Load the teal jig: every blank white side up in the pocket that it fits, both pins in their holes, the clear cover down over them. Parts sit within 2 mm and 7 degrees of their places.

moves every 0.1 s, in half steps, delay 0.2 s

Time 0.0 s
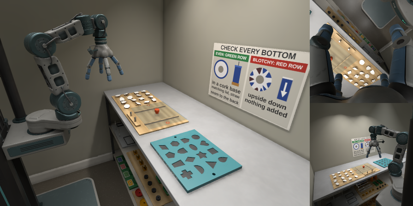C523 R430561489500600500452500588160t500407658i593500658m500593658r407500658e383517439

hold
B500500497
B502500488
B503500475
B505500463
R500500497 B506500453
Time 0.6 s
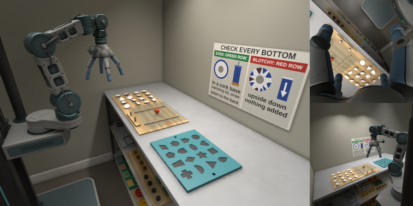C523 R433561485500600500457500590160t500407658i593500658m500593658r407500658e383517438

B507500444
B508500437
B509499431
R502500499 B510499426
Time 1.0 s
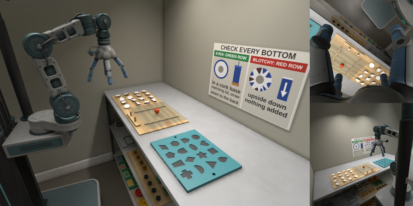C523 R441561469500600500473500596160t500407658i593500658m500593658r407500658e383517432

B510499423
B510499423
B510499425
B509499428
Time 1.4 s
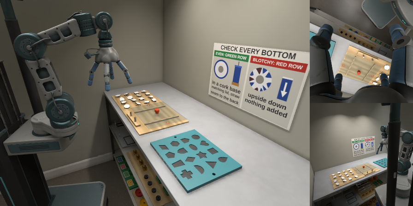C523 R447561445500600500496500600160t500407658i593500658m500593658r407500658e382517423

B508499433
B508499440
B507499448
R501500502 B506500458
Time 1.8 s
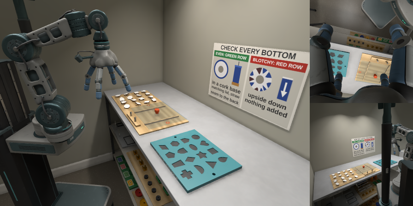C523 R448561425500600500516500599160t500407658i593500658m500593658r407500658e380517416

B504500469
B502500480
R500500503 B501500491
hold
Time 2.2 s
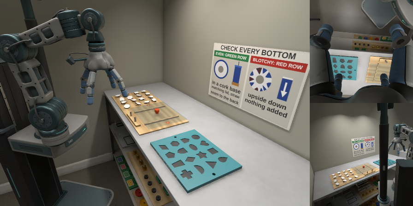C523 R447561417500600500524500597160t500407658i593500658m500593658r407500658e378517412

hold
hold
hold
B501500502
